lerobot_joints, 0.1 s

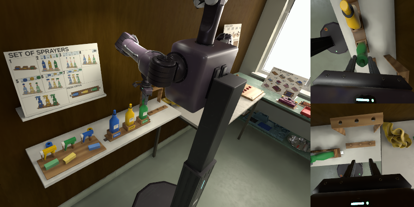R joints 103 71 -123 121 -62 -15 137, 413 -300 1052, 18 0 -98, -1 -100 0, 40. L joints 95 -9 -126 79 -54 11 -110, 432 -73 989, -1 0 -100, 94 -35 0, 35. Torso joints 919. Base. Camera -351 731 1691, 55 -65 -53, -70 -70 13
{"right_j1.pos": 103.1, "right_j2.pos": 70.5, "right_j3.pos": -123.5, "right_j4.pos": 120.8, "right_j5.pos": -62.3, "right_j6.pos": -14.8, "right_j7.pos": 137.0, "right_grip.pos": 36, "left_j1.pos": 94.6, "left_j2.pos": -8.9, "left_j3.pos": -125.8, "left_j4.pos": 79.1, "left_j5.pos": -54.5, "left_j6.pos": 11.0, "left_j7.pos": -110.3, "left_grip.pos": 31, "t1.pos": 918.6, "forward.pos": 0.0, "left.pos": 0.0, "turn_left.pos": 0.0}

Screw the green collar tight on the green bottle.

{"right_j1.pos": 103.1, "right_j2.pos": 70.5, "right_j3.pos": -123.5, "right_j4.pos": 120.7, "right_j5.pos": -62.3, "right_j6.pos": -14.7, "right_j7.pos": 137.0, "right_grip.pos": 36, "left_j1.pos": 94.5, "left_j2.pos": -8.9, "left_j3.pos": -125.9, "left_j4.pos": 79.3, "left_j5.pos": -54.4, "left_j6.pos": 10.5, "left_j7.pos": -110.1, "left_grip.pos": 41, "t1.pos": 918.5, "forward.pos": -0.1, "left.pos": 0.0, "turn_left.pos": 0.0}
